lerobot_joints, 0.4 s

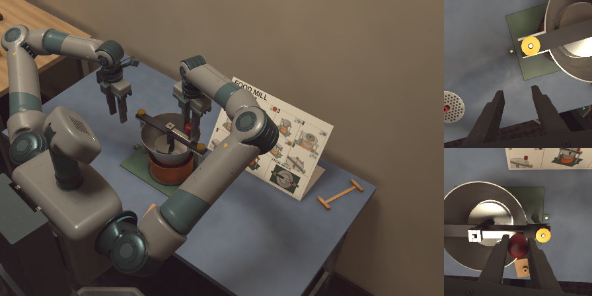R joints 124 11 -104 96 124 -77 78, 527 50 265, -1 6 -100, 0 -100 -6, 30. L joints 117 62 -94 131 -67 96 -110, 421 302 227, 0 0 -100, 0 -100 0, 47. Torso joints 620. Base. Camera -331 -862 1498, 51 46 -73, 70 -72 4
{"right_j1.pos": 123.6, "right_j2.pos": 10.8, "right_j3.pos": -104.5, "right_j4.pos": 96.1, "right_j5.pos": 123.7, "right_j6.pos": -77.4, "right_j7.pos": 78.0, "right_grip.pos": 24, "left_j1.pos": 116.9, "left_j2.pos": 62.4, "left_j3.pos": -93.9, "left_j4.pos": 131.4, "left_j5.pos": -67.4, "left_j6.pos": 96.4, "left_j7.pos": -110.0, "left_grip.pos": 37, "t1.pos": 619.5, "forward.pos": 0.0, "left.pos": 0.0, "turn_left.pos": 0.0}

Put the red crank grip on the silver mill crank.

{"right_j1.pos": 122.7, "right_j2.pos": 10.7, "right_j3.pos": -105.0, "right_j4.pos": 96.9, "right_j5.pos": 122.6, "right_j6.pos": -76.2, "right_j7.pos": 78.7, "right_grip.pos": 0, "left_j1.pos": 116.9, "left_j2.pos": 62.4, "left_j3.pos": -93.9, "left_j4.pos": 131.5, "left_j5.pos": -67.4, "left_j6.pos": 96.4, "left_j7.pos": -109.9, "left_grip.pos": 37, "t1.pos": 619.6, "forward.pos": 0.0, "left.pos": -0.1, "turn_left.pos": 0.0}
